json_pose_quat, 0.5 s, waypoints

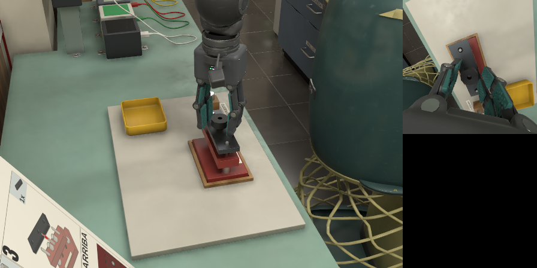R 447 292 115, -1 0 -100, 91 -41 -1, 46. Camera 491 1051 623, -1 -81 -58, -100 1 0
{"arm": {"position": [0.447, 0.292, 0.115], "rotation": [0.000, -0.838, -0.545, 0.004], "gripper": 0.046}}

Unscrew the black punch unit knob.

{"arm": {"position": [0.447, 0.293, 0.115], "rotation": [0.001, -0.838, -0.545, 0.004], "gripper": 0.005}}
